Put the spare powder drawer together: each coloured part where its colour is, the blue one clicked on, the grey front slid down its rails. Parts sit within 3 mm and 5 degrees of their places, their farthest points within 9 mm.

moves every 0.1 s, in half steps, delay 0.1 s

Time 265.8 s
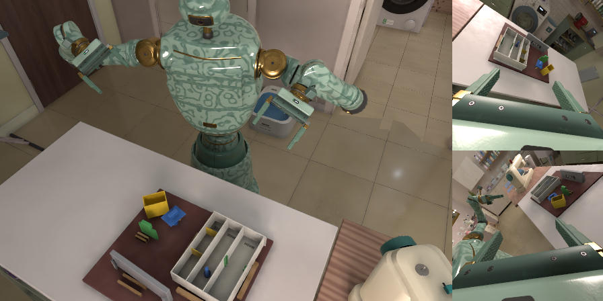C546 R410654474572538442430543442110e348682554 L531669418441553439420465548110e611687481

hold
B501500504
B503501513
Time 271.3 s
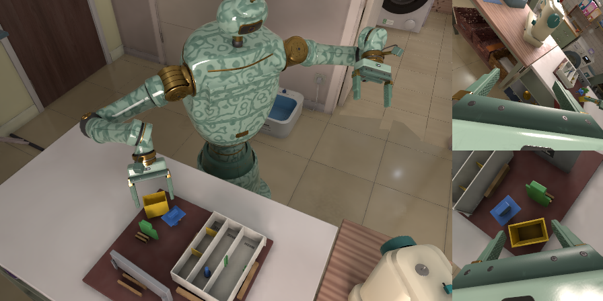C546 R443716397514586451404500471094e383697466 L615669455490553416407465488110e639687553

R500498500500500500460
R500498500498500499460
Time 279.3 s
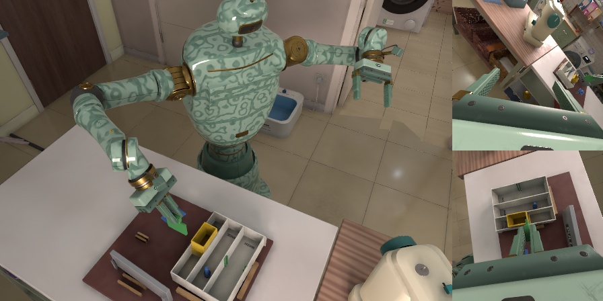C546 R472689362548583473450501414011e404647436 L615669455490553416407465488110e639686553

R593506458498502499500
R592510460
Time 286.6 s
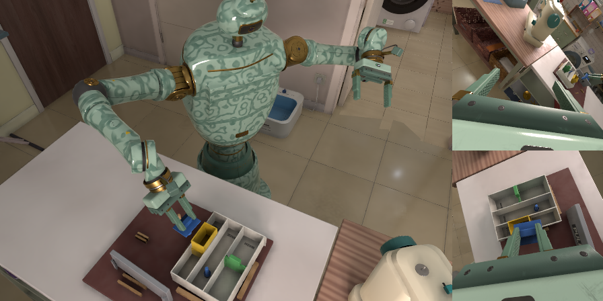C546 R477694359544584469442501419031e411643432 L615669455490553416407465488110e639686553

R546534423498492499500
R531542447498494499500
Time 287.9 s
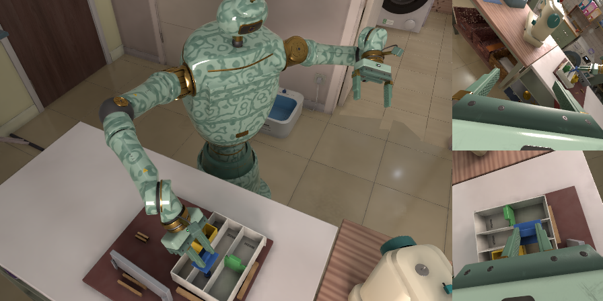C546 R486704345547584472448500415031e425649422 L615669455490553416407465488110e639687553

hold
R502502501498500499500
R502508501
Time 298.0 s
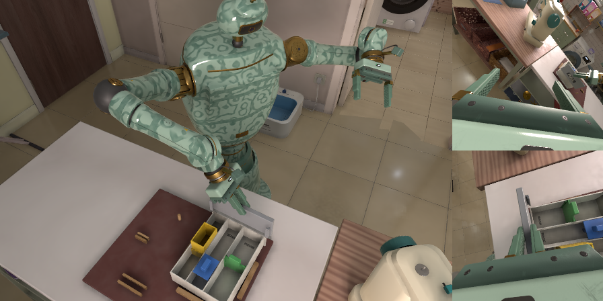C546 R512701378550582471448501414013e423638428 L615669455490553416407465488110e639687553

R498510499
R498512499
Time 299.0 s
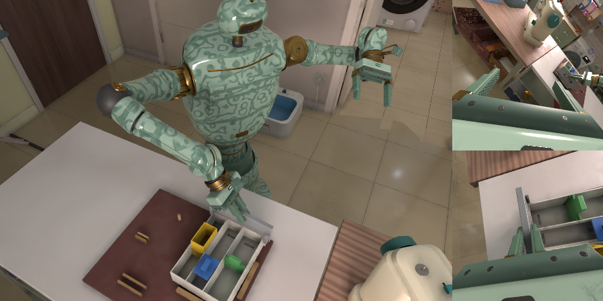C546 R512711378551581469448500414014e424641426 L615669456490553416407465488110e639687553

R496538500
R496524500
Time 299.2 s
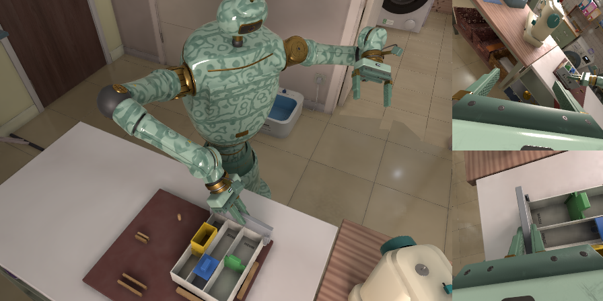C546 R512712378550581469448499414014e425641425 L615669456490553416407465488110e639687553

R495512502
hold
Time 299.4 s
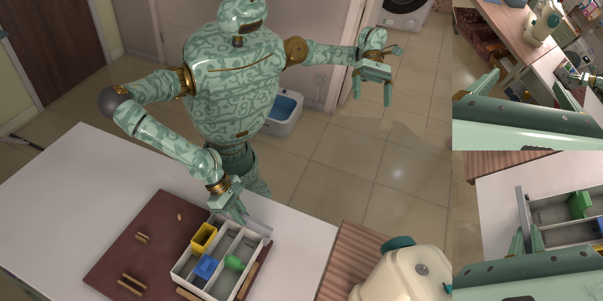C546 R512713378550581469448500414014e425642425 L615670455490553416407465488110e639687553

hold
hold
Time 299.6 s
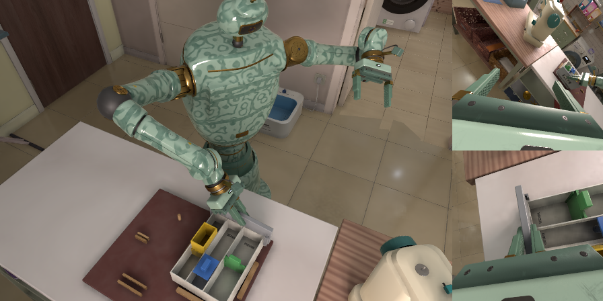C546 R512713378550581470448500414014e425642425 L615669455490553416407465488110e639687553

R497508501
hold
R497508501501500503512
R497504501500500500500
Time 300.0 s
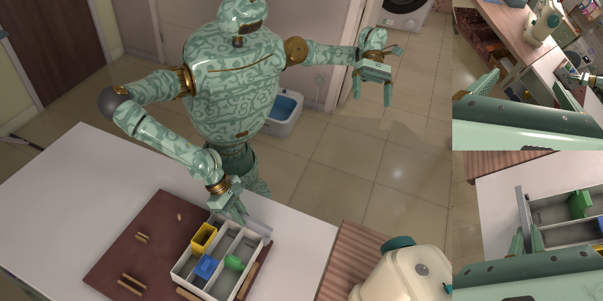C546 R512713378550581470448500414014e425642425 L615669455490553416407465488110e639687553

R500494500
R501480503
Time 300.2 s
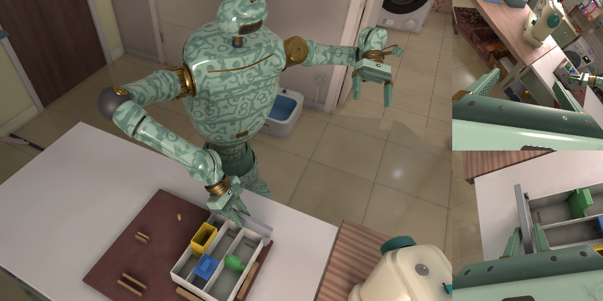C546 R512713378551581470448500414026e424642425 L615669455490553416407465488110e639687553

R498472506
R491464507
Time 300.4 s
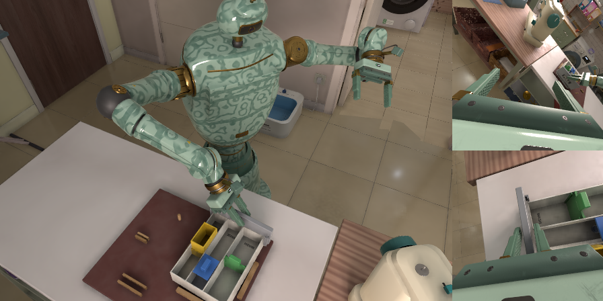C546 R512711378550581470448500414026e424641426 L615669455490553416407465488110e639687553

R486460508
R486466508
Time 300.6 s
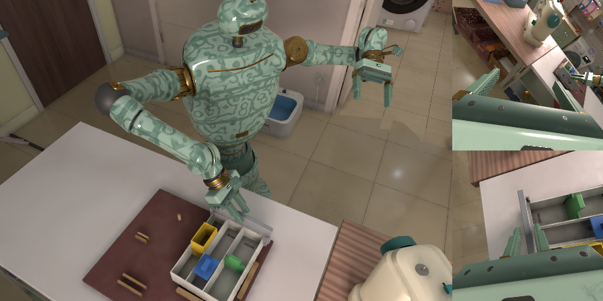C546 R511707379550581470448500414026e423640427 L615669455490553416407465488110e639686553

R492478505
R497488503
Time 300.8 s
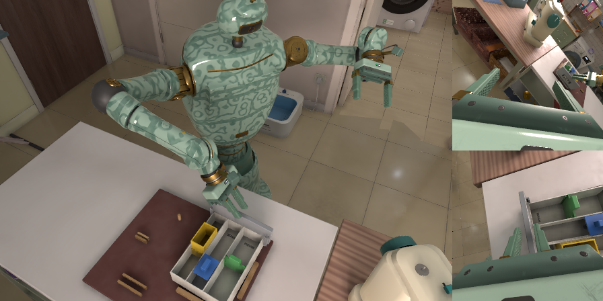C546 R509703380551581470448500414026e420638429 L615669455490553416407465488110e639687553

Re494506500
hold
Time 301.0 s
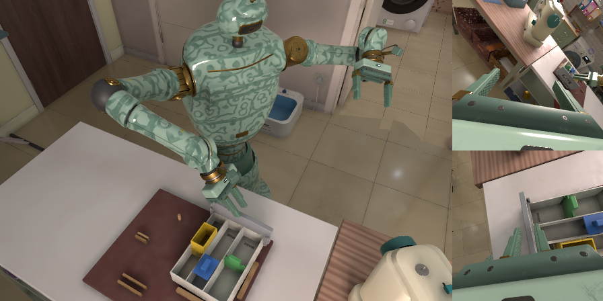C546 R509703380550581470448500414026e420638429 L615669455490553416407465488110e639687553

hold
R492502505500500500474
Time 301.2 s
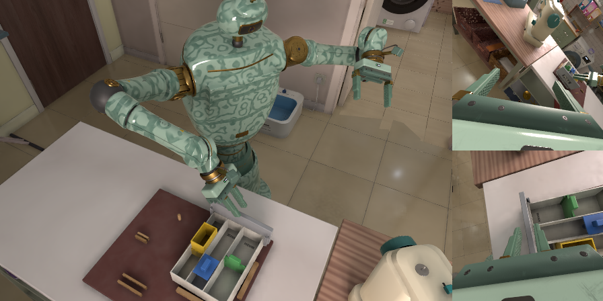C546 R509703380550581470448500414026e420639429 L615669455490553416407465488110e639687553

R486504508
R486508508
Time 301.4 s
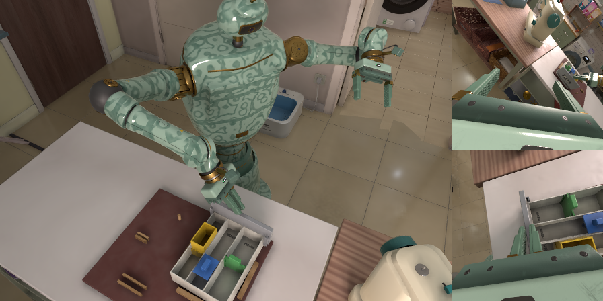C546 R508703381550581470448500414000e418639430 L615669455490553416407465488110e639687553

R490512505
R497516503
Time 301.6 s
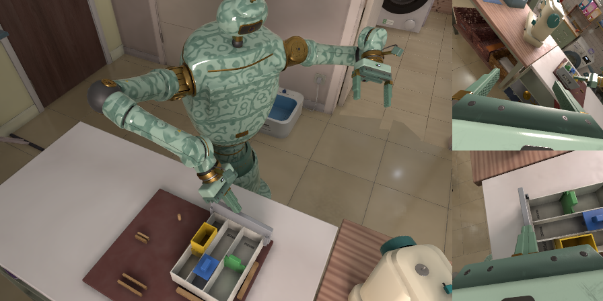C546 R507704381550581470448500414000e418640430 L615669455490553416407465488110e639687553

R499520502
R500530500
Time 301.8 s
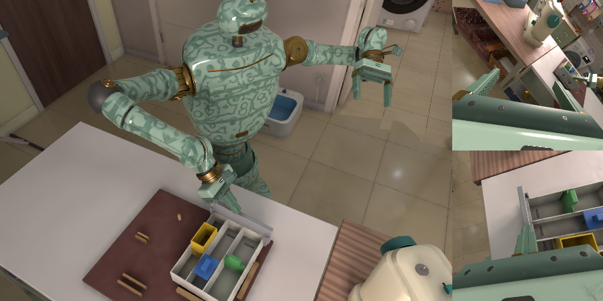C546 R507705381551580469448500414000e417640430 L615669455490553416407465488110e639686553

R501538498
R501544496
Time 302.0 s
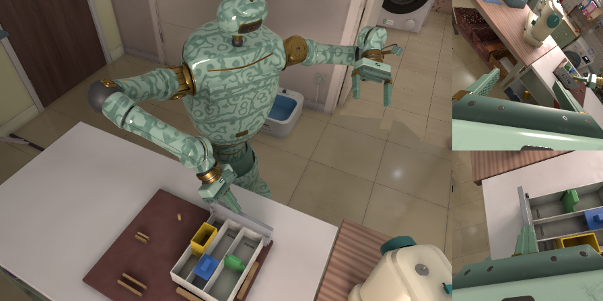C546 R507706381551580469448500414000e417640430 L615669456490553416407465488110e639687553

R501546496
R503544497
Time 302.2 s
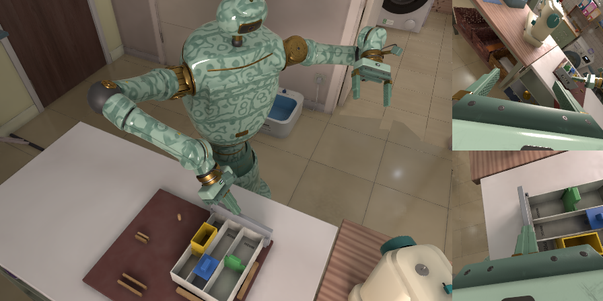C546 R506708381551580469448500414000e417641429 L615669456490553416407465489110e639687553

R504540495
R505540493
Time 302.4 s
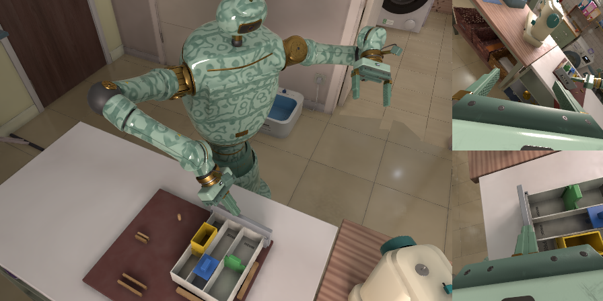C546 R506709382551580468448499414000e418641429 L615669456490553416407465489110e639687553

R505538493
R504526495
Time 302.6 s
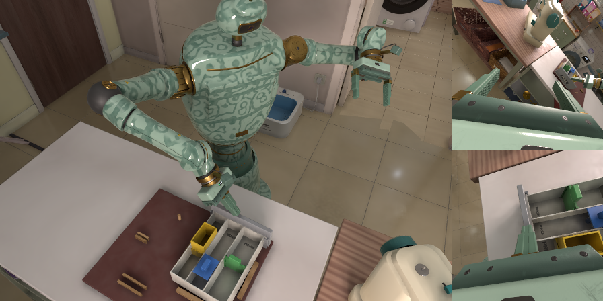C546 R506709382551580468448499414000e418641429 L615669456490553416407465489110e639687553

R504510495
R503492497
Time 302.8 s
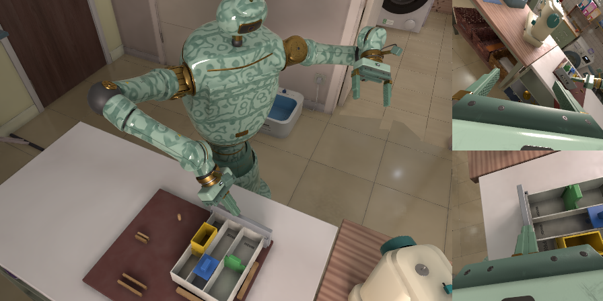C546 R506709382551581470448500414000e418641429 L615670455490553416407465488110e639687553

R503478497
R500478500
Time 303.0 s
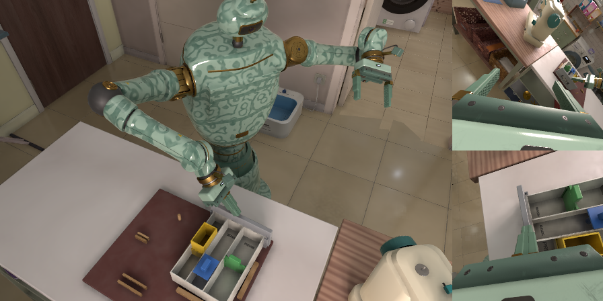C546 R507708381550581470448500414000e418641429 L615670455490553416407465488110e639687553

hold
hold
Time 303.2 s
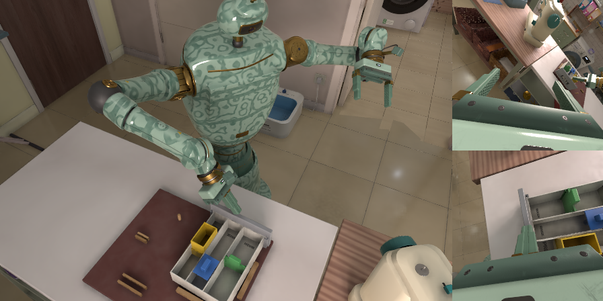C546 R507706381550581470448500414000e418640430 L615669455490553416407465488110e639686553

hold
hold
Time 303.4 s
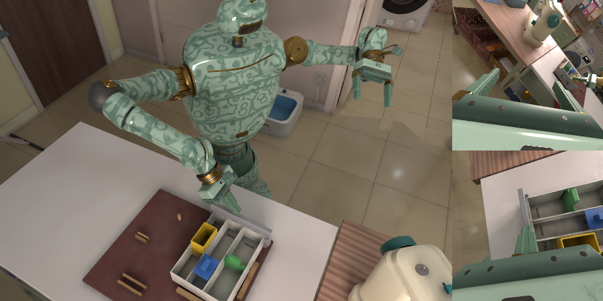C546 R507706381550581470448500414000e418640430 L615669455490553416407465488110e639686553

hold
R496470509500500500540
R491442518500500500540
